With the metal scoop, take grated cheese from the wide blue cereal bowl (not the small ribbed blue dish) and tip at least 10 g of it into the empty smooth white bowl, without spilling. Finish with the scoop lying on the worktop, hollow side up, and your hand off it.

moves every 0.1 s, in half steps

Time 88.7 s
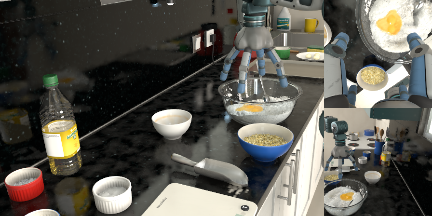C522 R565582502500600500584500446160t500407658i593500658m500593658r407500658e603526443

Rt500501500i499500500m500499500r501500500
R493502494502498499500t500512500i488500500m500488500r512500500
R483504486503494501500e512498488
R465508470505486502500t500511499i489500499m500489499r511500499e515498476
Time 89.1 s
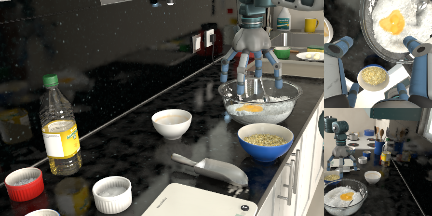C522 R562583500500600501586501449146t500418658i583500658m500583658r417500658e603526442

R449514455509478505500t500511499i490500499m500490499r510500499
R429516437511472506500t500511500i489500500m500489500r511500500
R415520426514468507500t500512500i488500500m500488500r512500500
R410524424513466510500t500513500i488500500m500488500r512500500
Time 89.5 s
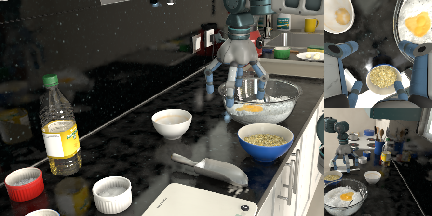C522 R546587487495599510595508468119t500432657i570500658m500570658r430500658e604525434

R411526423510464513500t500512500i488500500m500488500r512500500
R416530428506464513500t500512500i488500500m500488500r512500500
R423534434500468511500t500512500i488500500m500488500r512500500e491500500
R428540440495470509500t500512500i488500500m500488500r512500500e481500513
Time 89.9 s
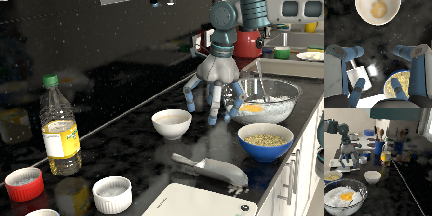C522 R528594472485598511598516493090t500447657i556500658m500556658r444500658e602525430

R435544448490472507500t500512500i488500500m500488500r512500500
R439546450485474506500t500512500i488500500m500488500r512500500
R440548454484474503500t500512500i488500500m500488500r512500500
R445546461486476502500t500505500i488500500m500488500r512500500
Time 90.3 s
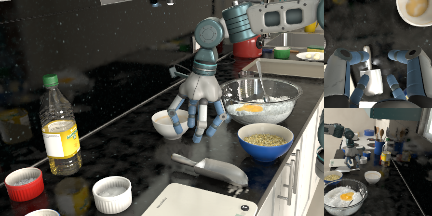C522 R515604462482598498598518510061t500462657i542500658m500542658r458500658e593526434

R452542465487480501500t500504500i494500500m500494500r506500500
R464530472489484500500i495500500m500495500r505500500
R475520483491490500500t500505499i495500498m500495498r505500498
R487512490496494500500t500501500i498500500m500498500r502500500
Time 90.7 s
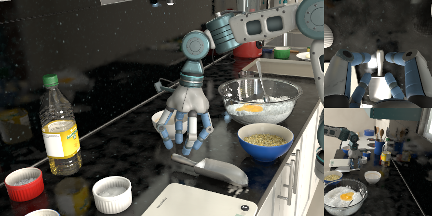C522 R508610456483598490596519519050t500466657i535500657m500535657r465500657e584528437

hold
hold
hold
R501502502
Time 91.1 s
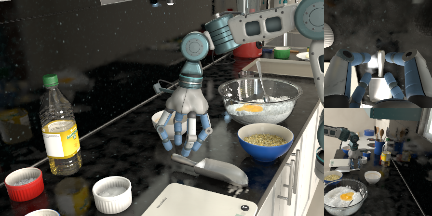C522 R508610456483598489596519520051t500465657i536500658m500536658r464500658e583528438

R500508500
R499516503
R499528503
R501538502
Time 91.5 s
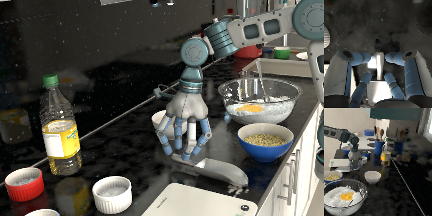C522 R508614456483598489596519520051t500465657i536500658m500536658r464500658e583528438

R501538502
R499532503
R501520502
R502512499
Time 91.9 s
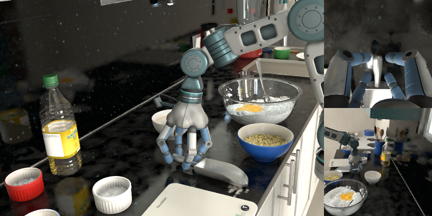C522 R508620457483598489596519520051t500465657i536500658m500536658r464500658e581529439

hold
hold
hold
Rt500505500i495500500m500495500r505500500
hold
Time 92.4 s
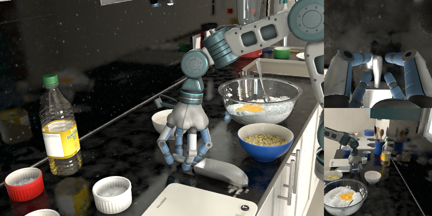C522 R508621456483598489596519520050t500466657i535500658m500535658r465500658e581529439

Rt500505500i495500500m500495500r505500500
Rt500505500i495500500m500495500r505500500
Rt500505500i495500500m500495500r505500500
Rt500505500i495500500m500495500r505500500
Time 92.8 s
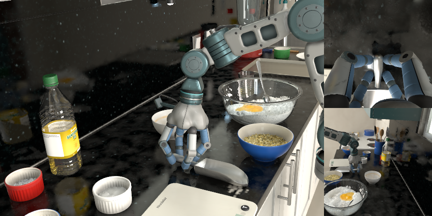C522 R508621457483598489596519520035t500473658i528500658m500528658r472500658e581529439

Rt500505500i495500500m500495500r505500500
Rt500499500i500500499m500495500r505500500
Rm500494500r505500500
Rt500505498i493500497m500494498r505500498
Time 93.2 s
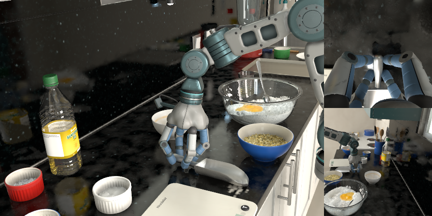C522 R508621456483598489596519520032t500473658i528500657m500524658r476500658e581529439

Rt500515494i480500492m500484492r516500492
Rt500521490i470500485m500473484r527500484
R500496500t500522489i468500483m500470482r530500482
R500490500
R500480500
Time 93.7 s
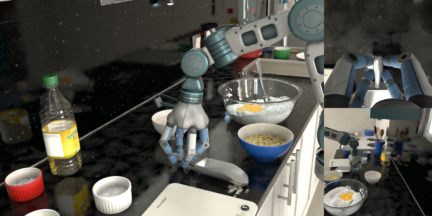C522 R508620457482598490596519520027t500476657i525500657m500522657r478500657e581529439

R500470500m500471482
R500466500e511496504
R500470500
R501480502
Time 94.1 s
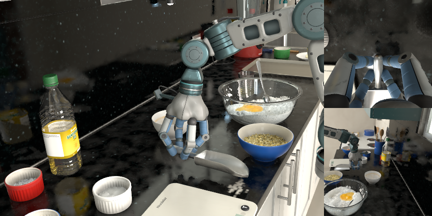C522 R508614457482598490596519520027t500476657i525500657m500522657r478500657e583528439

R499490498
hold
hold
hold
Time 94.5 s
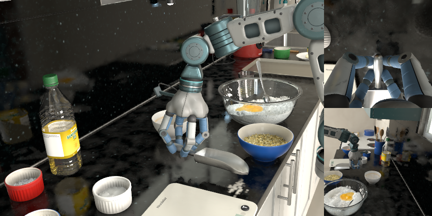C522 R508613457482598490596519520027t500476657i525500657m500522657r478500657e583528439

R502488499502498504500
R503474501506498508500
R507452501513496514500t500520490i470499484r528499483
R509434500517492519500
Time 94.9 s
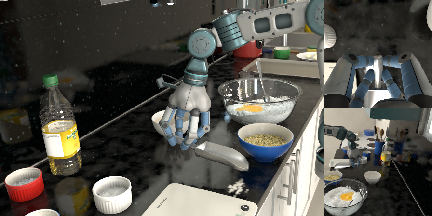C522 R508606457475597495594525524027t500476657i525500657m500522657r478500657e588527436

R515416500521490523500
R521408502523488527500
R528410505524484529500i470499484m501471482r528499483
R533418510524480529500i470499484m501471482r529499483e592510477
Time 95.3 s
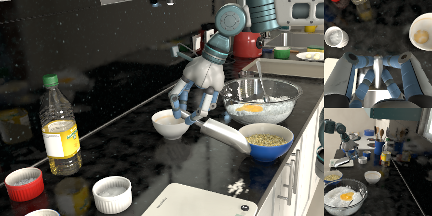C522 R513587458455589508584539538027t500476657i525500657m500522657r478500657e606525427

R538428516523476527500i470499484m501471482r529499483e590514486
R545438522521472528500i470499484m501471482r528499483
R553450525518468531500i470499484m501471482r528499483
R559460524515470533500i470499484m501471482r529499483
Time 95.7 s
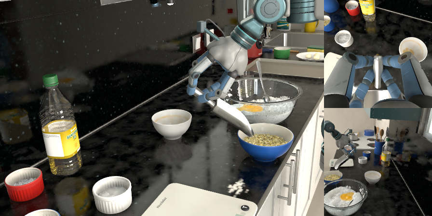C522 R520575462438577510567546558027t500476657i525500657m500522657r478500657e625529424

R560472522509474531500i470498484m501471482r529498483
R554482518508478527500i470498484m501471482r529498483
R541490515505484522500i470498484m501471482r529498483
R526494510502490514500i470498484m501470482r529498483
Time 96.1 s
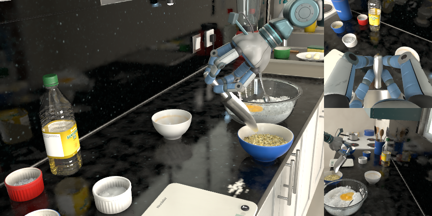C522 R531570466422562504546553571026t500476657i525500657m500522657r478500657e638532422

R513498505i470498484m501470482r529498483
R503500503498498501500i470498484m501470482r529498483
Ri470498484m501470482r529498483
Ri470498484m501470482r529498483
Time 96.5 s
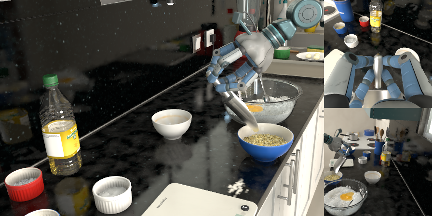C522 R533570466420560502543555572026t500476657i525500657m500522657r478500657e639532422

Ri470498484m501470482r529498483
R497506499501500497500i470498484m501470482r529498483
R494512496500500496500i470498484m501470481r529498482
R491520495502498495500i470498484m501470481r529498482
R494526496505498496500i470498484m501470481r529498482
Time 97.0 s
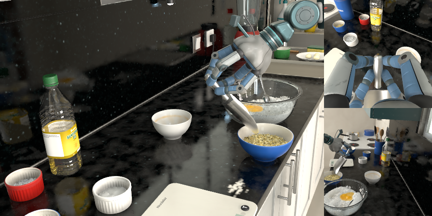C522 R532573466421562502544553572026t500476657i525500657m500522657r478500657e637531423

R503528497503500501500i470498484m501470481r529498482
R513526499501502506500i470498484m501470481r529498482
R521524504498502510500i470498484m501470481r529498482
R522524506495502509500i470497484m501470481r529498482
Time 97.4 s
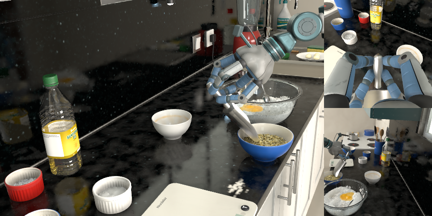C522 R533578465420560503543554573026t500476657i525500657m500522657r478500657e639533421

R518530505i470497484m501470481r529497482
R513534501498500496500i470497484m501470481r528497483
R512534501500500489500i470497484m501470481r528497483
R509532500502500484500i470497484m501470481r528497483
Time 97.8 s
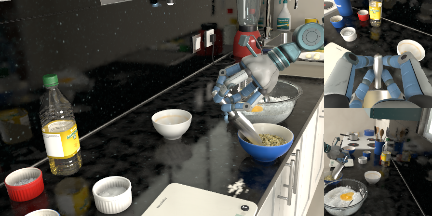C522 R537585466420560502543555571026t500476657i525500657m500522657r478500657e640533420

R506532499501500478500i471497484m501470481r528497483
R504532498501500473500i471497484m501470481r528497483
R503530501500500470500i471497484m501470481r528497483
R500526500499500468500i470497484m501470481r528497483
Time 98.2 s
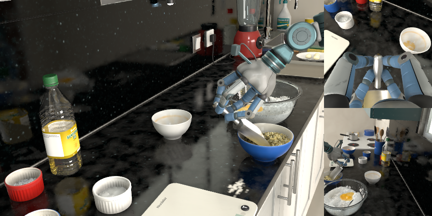C522 R538592466432573502552546572026t500476657i525500657m500522657r478500657e636531422

R496522500501500467500i470497484m501470481r528497483
R491518500501500467500i471497484m501470481r528497483
R485512500501500467500i471497484m501470481r528497483
R478510501499498468500i471497484m501470481r528497483
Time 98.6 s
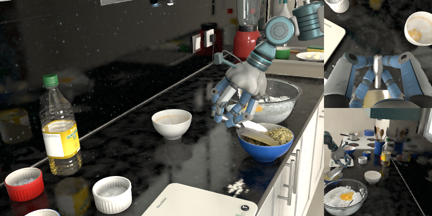C522 R537596466451587502561533572026t500476657i525500657m500522657r478500657e627528427

R473510499498498466500i471497484m501470481r528497483
R470512500499500463500i471497484m501470481r528497483
R469512498501500462500i471497484m501470481r528497483
R471512498501500462500i471497484m502470481r528497483
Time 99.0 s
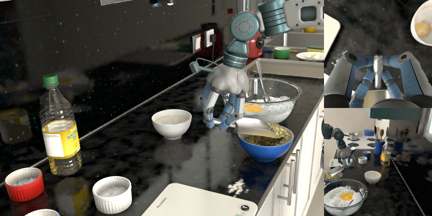C522 R531599466475597500567517572026t500476657i525500657m500522657r478500657e610525433

R475510498500500465500i471497484m502470481r528497483e419500525
R480510500500500471500i471497484m502470481r528497483
R489506500502500479500i471497484m502470481r528497483
R495502498501500487500i471497484m502470481r528497483
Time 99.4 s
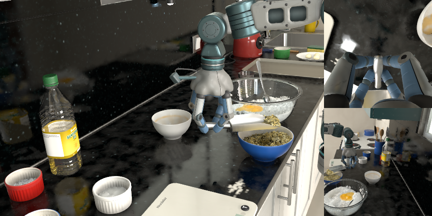C522 R528601466496600500569503572026t500476657i525500657m500522657r478500657e596526437

R497500497i471497484m502471481r528497483
R500500500501500497500i471497484m502471481r528497483
Ri471496484m502471481r528497483
Ri471496484m502471482r528497483
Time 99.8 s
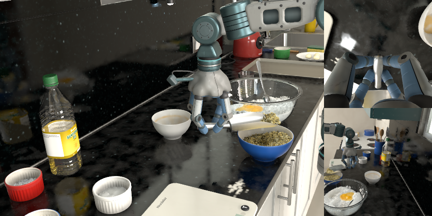C522 R528601466499600500569501572026t500476657i525500657m500522657r478500657e594526437

Ri471496484m502471482r528497483
Ri471496484m502471482r528496483
Ri471496484m502471482r528496483
R498500501499498498500i471496484m502471482r528496483
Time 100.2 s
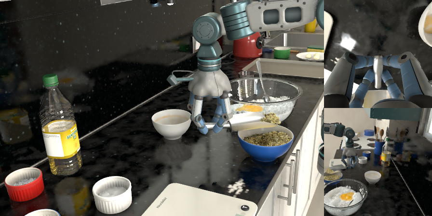C522 R528601466499600500569501572026t500476657i525500657m500522657r478500657e594526437

R495500498499496498500i471496484m502471482r528496483
R489500494500492500500i471496484m502471482r528496483
R484500488500484500500i471496484m502471482r528496483
R478498484500478500500i471496484m502471482r528496483
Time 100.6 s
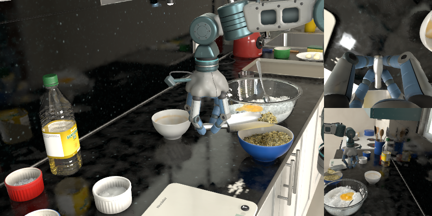C522 R526602465499600500566501575026t500476657i525500657m500522657r478500657e592526438

R469498479500472500500i471496484m502471482r528496483
R465500476500466500500i471496484m502471482r528496483
R466500473502460499500i471496484m502471482r528496483
R468500473502458499500i471496484m502471482r528496483
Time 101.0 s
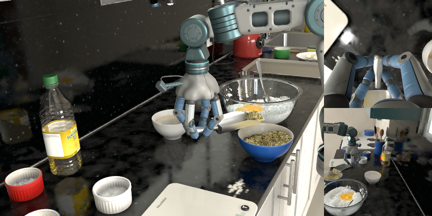C522 R519602461499600500548501588026t500476657i525500657m500522657r478500657e587527437

R472500471500456500500i471496484m502471482r528496483
R473500475500456500500i471496484m502471482r528496483
R476498480500458500500i471496484m502471482r528496483
R478498484500458500500i471496484m502471482r528496483
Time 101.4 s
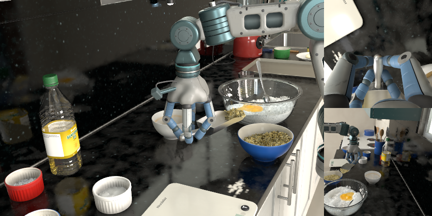C522 R513602455499600500517500598026t500476657i525500657m500522657r478500657e582528436

R478500490500460500500i471496484m502471482r528496483
R477500497500460500500i471496484m502471482r528496483
R476502504502462499500i471496484m502471482r528496483
R475500509502462499500i471496484m502471482r528496483e475514513
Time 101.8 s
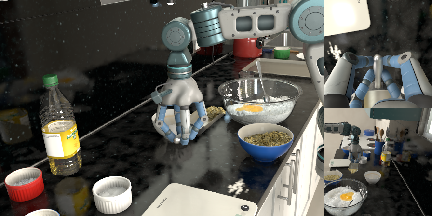C522 R508602454499600500487500599026t500476657i525500657m500522657r478500657e578530437

R473500514500464500500i471496484m502471482r528496483
R474500520500464500500i471496484m502471482r528496483
R475502522500464500500i471496484m502471482r528496483
R475502522500466500500i471496484m502471482r528496483
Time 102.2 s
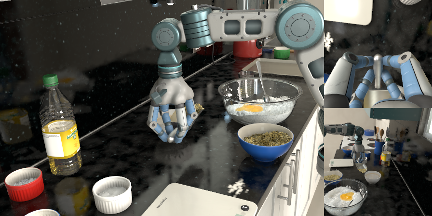C522 R503602457500600500461500592026t500476657i525500657m500522657r478500657e572533440

R479500527500470500500i471496484m502471482r528496483
R483500525502472499500i471496484m502471482r528496483
R486500522503476501500i471496484m502471482r528496483
R489498516501482502500i471496484m502471482r528496483
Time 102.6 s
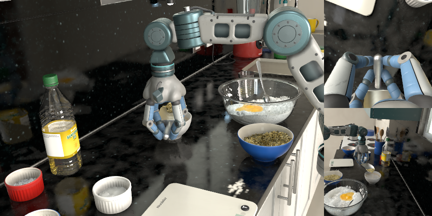C522 R498602463500600500440500580026t500476657i525500657m500522657r478500657e567537443

R494498511500488500500i471496484m502471482r528496483
R495498509502492499500i471496484m502471482r528496483
R497500503i471495484m502471482r528496483
Ri471495484m502471482r528496483
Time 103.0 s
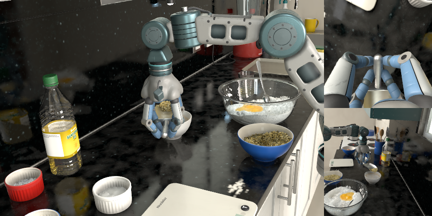C522 R497602465500600500434500576026t500476657i525500657m500522657r478500657e566538444

Ri471495484m502471482r528496483
Ri471495484m502471482r528495483
Ri471495484m502471482r528495483
Ri471495484m502471482r528495483e499496492
Ri471495484m502472482r528495483e494492481
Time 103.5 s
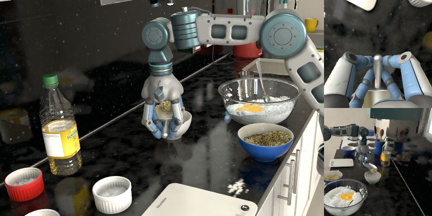C522 R497602465500600500435500576026t500476657i525500657m500522657r478500657e566537443

Ri471495484m502472482r528495483e491490474
Ri471495484m502472482r528495483e489492470
R500498500i471495484m502472482r528495483e489496470
Ri471495484m502472482r528495483e488498468
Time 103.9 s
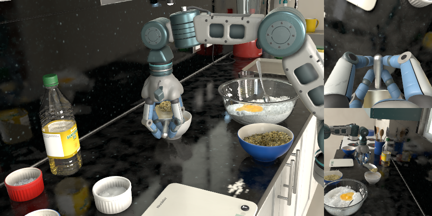C522 R497602465500600500435500576027t500476657i525500657m500522657r478500657e564536438

Ri471495484m502472482r528495483e486500469
Ri471495484m502472483r528495483e486502469
Ri471495484m502472483r528495483e487504471
Ri471495484m502472483r528495483e487508471
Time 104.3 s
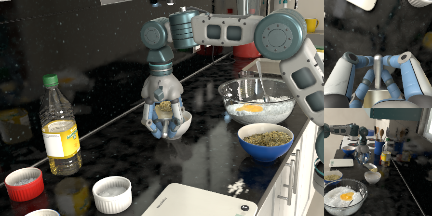C522 R497602465500600500435500576027t500476657i525500657m500522657r478500657e561536432

Ri471495484m502472483r528495483e486510473
Ri471495484m502472483r528495483e486510473
R497500499502500504500i471495484m502472483r528495483
R496502500503502507500i471495484m502472483r528495483e502498486
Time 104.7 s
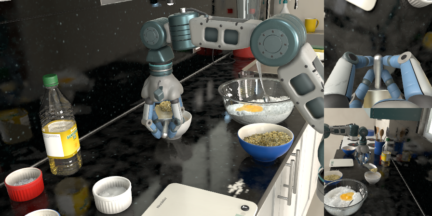C522 R497603465499600500435500576027t500476657i525500657m500522657r478500657e559538428

R489502505505508515500i471495484m502472483r528495483e514494483
R482504504508512523500i471495484m502472483r528495483
R477504503508514529500i471495484m502472483r528495483
R474500505507516536500i471495484m502472483r528495483
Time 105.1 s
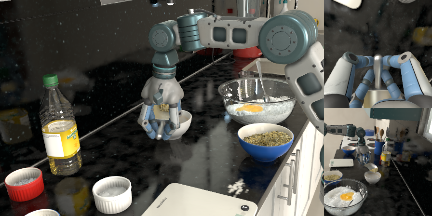C522 R493604466485599505442487580027t500476657i525500657m500522657r478500657e564536424

R471498508507518541500i471495484m502472483r528495483
R469494509505520541500i471495484m502472483r528495483
R466490513503522540500i471495484m502472483r528495483
R466486517499526542500i471495484m502472483r528495483
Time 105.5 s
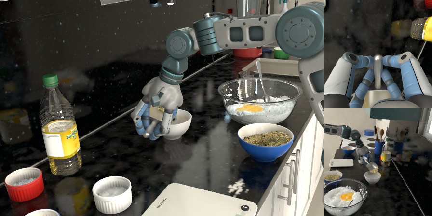C522 R485603468458590512460470587026t500476657i525500657m500522657r478500657e570532419

R468480521494528542500i471495484m502472483r528495483
R470474522490528542500i471495484m502472483r528495483
R476470526485528541500i471495484m502472483r528495483
R482466530482528543500i471495484m503472483r528495483
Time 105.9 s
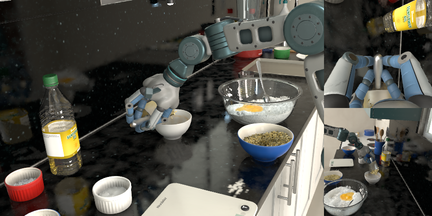C522 R479598472439577517485467593026t500476657i525500657m500522657r478500657e574531418

R489462533480528544500i471495484m503472483r528495483
R496462537479526542500i471495484m503472483r528495483
R504462540479526542500i471494484m503472483r528495483
R510462543477526541500i471494484m503472483r528495483
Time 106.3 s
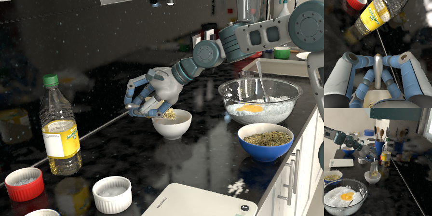C522 R477590480422558522513482597026t500476657i525500657m500522657r478500657e577530420

R519464542475524542500i471494484m503472483r528495483
R526466543474522544500i471494484m503472483r528495483
R531466541474522544500i471494484m503473483r528494483
R536466541472520545500i471494484m503473483r528494483
